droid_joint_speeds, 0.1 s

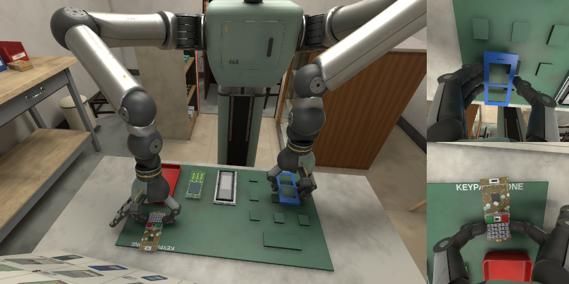R joints 106 43 -124 102 -57 -5 -123, 591 -258 9, 25 0 -97, 0 -100 0, 35, tips 0 -28 128, 23 102 129, 0 26 130, -23 103 129. L joints 118 18 -128 111 -56 14 -96, 483 108 45, 0 3 -100, -7 -100 -3, 49, tips 0 36 145, 23 -31 147, 0 -31 147, -23 -31 147. Torso joints 710. Base. Camera 917 -84 543, -79 -4 -62, -5 100 0

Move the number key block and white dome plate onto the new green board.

[-0.01, -0.01, 0.00, 0.00, 0.00, 0.00, 0.01, 0.71, 0.000, 0.000, 0.000, 0.000, 0.000, 0.000, 0.000, 0.000, 0.000, 0.000, 0.000, 0.000, 0.00, 0.00, 0.00, 0.00, 0.00, 0.00, 0.00, 0.73, 0.000, 0.000, 0.000, 0.000, 0.000, 0.000, 0.000, 0.000, 0.000, 0.000, 0.000, 0.000, 0.000, 0.000, 0.000, 0.00]
